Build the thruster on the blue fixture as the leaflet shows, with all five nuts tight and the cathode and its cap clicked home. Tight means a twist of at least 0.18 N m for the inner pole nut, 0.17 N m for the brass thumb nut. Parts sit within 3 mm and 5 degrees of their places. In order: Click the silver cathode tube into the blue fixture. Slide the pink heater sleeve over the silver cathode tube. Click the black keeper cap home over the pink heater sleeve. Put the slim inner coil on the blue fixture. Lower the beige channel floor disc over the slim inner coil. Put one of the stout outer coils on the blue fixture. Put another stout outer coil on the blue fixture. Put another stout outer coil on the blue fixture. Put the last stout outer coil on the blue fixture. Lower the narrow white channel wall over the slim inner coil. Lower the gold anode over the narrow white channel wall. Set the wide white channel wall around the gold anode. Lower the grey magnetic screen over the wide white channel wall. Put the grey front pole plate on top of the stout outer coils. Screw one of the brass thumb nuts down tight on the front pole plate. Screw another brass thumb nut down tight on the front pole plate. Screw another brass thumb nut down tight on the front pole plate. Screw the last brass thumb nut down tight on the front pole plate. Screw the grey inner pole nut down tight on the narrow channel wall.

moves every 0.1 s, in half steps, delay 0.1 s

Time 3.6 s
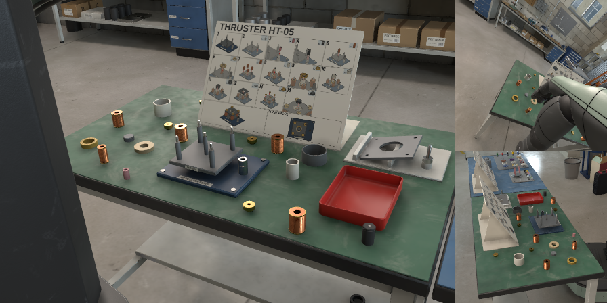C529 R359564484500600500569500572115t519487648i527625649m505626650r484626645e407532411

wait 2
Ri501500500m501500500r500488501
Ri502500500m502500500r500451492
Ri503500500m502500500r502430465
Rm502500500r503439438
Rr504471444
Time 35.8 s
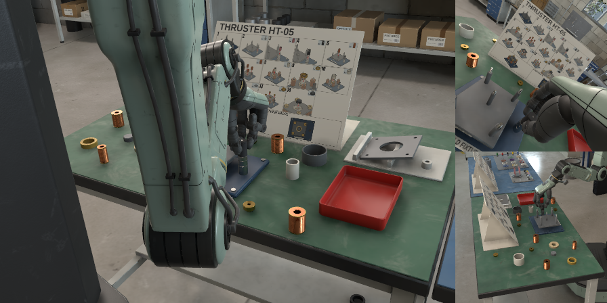C529 R502620480499600503550498586011t520541649i531570650m508572650r487552567e483591368

R500496500
hold
hold
R500496500500502500500t502513496i499493498m499494497
Rt500501500i500499500m500499500
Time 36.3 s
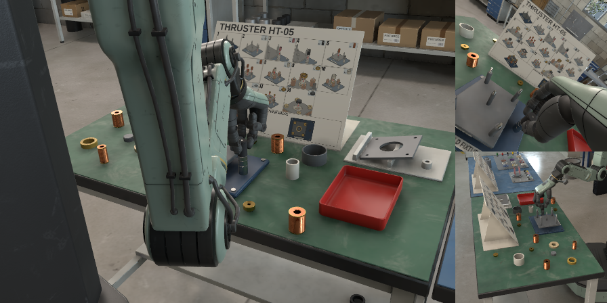C529 R502620480499600503551498586012t520540649i531570650m508572650r487552567e483591369

R500496500500502500500t500499500i500501500m500501500
R500498500500504500500
R500498500500504500500t500500499i499501499m500501499
R500494500t500500499
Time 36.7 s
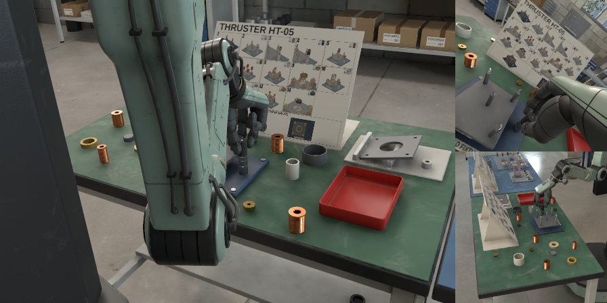C529 R502620480499600503553498585016t519538649i531572650m508574650r487552567e483591369

R500478500500502500500t500496500i500505500m500505500r500500501
R501458498t500492500i500511500m500509500r500498505
R501446498t500489500i500513500m500511500r500499506
R500446500t500490500i500511500m500510500r500499506
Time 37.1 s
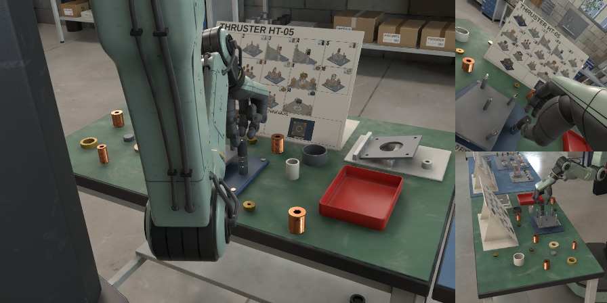C529 R502611480499600503554498584032t519531649i531582650m508582650r487550572e484590372

R499466502m500505500r500499506
Rr500498505
R500500500r500498504
Rr500499503
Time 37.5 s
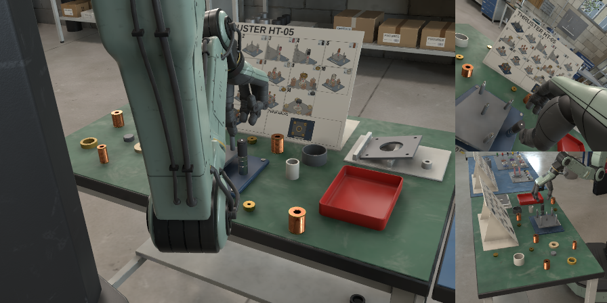C529 R502607480499600503554498584044t519525649i531588650m508587650r487548579e484590374

hold
B500500497
B500500492
B500500486
B500500480
